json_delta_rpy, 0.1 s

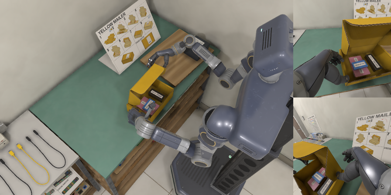R 541 -83 926, -11 77 -63, 96 25 14, 59, tips 13 18 124, 21 103 125, 4 81 125, -13 81 122, -28 78 110. L 451 176 874, 1 -58 -82, -99 -10 6, 50, tips 15 -14 125, 21 -79 126, 4 -79 125, -12 -80 122, -27 -82 109. Base. Camera 58 666 2039, 31 -43 -85, -81 -59 0

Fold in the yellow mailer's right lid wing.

{"right": {"position": {"x": -2.9, "y": 6.1, "z": -0.8}, "rotation": {"roll": 0.8, "pitch": 0.6, "yaw": 0.0}, "grip": 0.57, "thumb": {"thumb_x": 0.1, "thumb_y": 1.2, "thumb_z": 0.1}, "middle": {"middle_x": 0.0, "middle_y": -1.6, "middle_z": 0.0}, "ring": {"ring_x": 0.0, "ring_y": -1.6, "ring_z": 0.0}}, "left": {"grip": 0.59}}
